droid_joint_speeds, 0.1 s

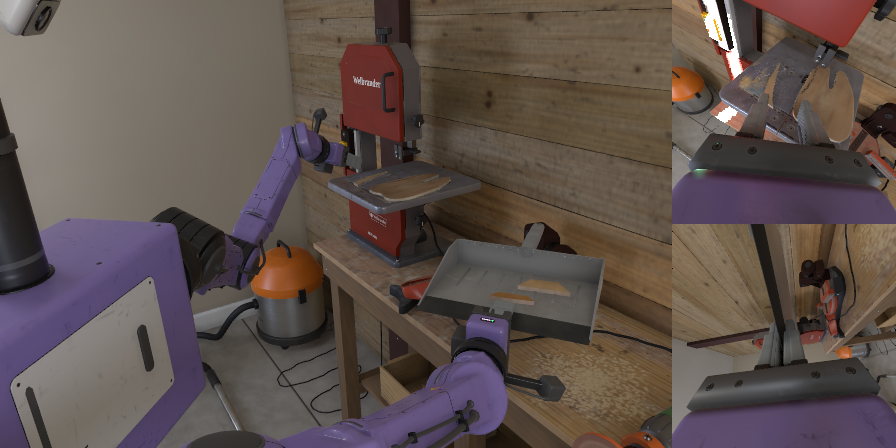R joints 86 -23 66 47 75 -25 129, 506 381 271, 17 99 -2, -1 -1 -100, 8. L joints -25 52 -83 73 15 73 -30, 104 956 335, 31 83 -45, 94 -35 1, 42. Torso joints 791. Camera 518 -371 714, -31 88 -37, 95 30 -7

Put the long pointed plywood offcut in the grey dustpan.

[0.01, 0.01, 0.00, 0.01, 0.00, 0.00, 0.00, 0.99, 0.16, 0.32, -0.08, -0.80, 0.15, -0.54, -0.08, 0.55, -0.003]
